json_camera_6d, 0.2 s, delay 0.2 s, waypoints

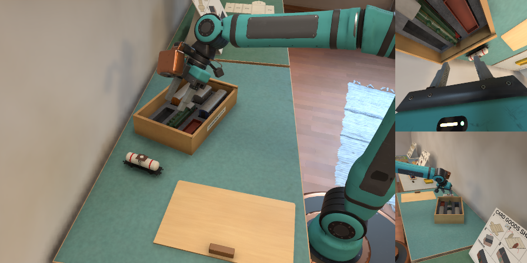R -65 -88 980, -48 84 24, 58 51 -63, 58. Camera 684, 1 -78 -63
{"arm": {"position": [-0.065, -0.088, 0.980], "rotation": [0.652, 0.165, 0.740, 0.585, 0.512, -0.630], "gripper": 0.058}}

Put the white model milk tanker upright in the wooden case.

{"arm": {"position": [-0.079, -0.044, 0.941], "rotation": [0.764, 0.338, 0.549, 0.266, 0.611, -0.746], "gripper": 0.058}}
